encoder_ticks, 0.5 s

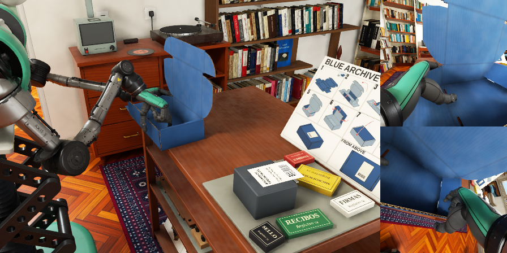R joints 33 0 -37 106 -22 -109 37, 496 -67 781, -12 -21 -97, 96 -27 -6, 43, tips 15 7 124, 15 87 125, 6 43 74, -10 40 66, -22 39 59. L joints 30 45 -43 94 64 -1 25, 600 117 757, 37 -73 -58, -89 -9 -46, 71, tips 25 -8 125, 21 -95 125, 4 -92 125, -12 -88 121, -28 -90 109. Torso joints 182. Base. Camera 188 -1024 1298, 37 81 -46, 91 -42 -2
2420,2050,1632,3254,1792,812,2467,43,15,7,124,15,87,125,6,43,74,-10,40,66,-22,39,59,2393,2556,1562,3113,2779,2038,2332,71,25,-8,125,21,-95,125,4,-92,125,-12,-88,121,-28,-90,109,182,0,0,2048

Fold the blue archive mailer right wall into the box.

2434,2088,1588,3240,1804,828,2377,43,15,7,124,15,87,125,6,43,75,-10,40,66,-21,39,60,2396,2547,1552,3098,2771,2047,2324,76,15,-2,125,21,-93,126,4,-93,125,-12,-88,121,-28,-90,109,181,0,0,2048
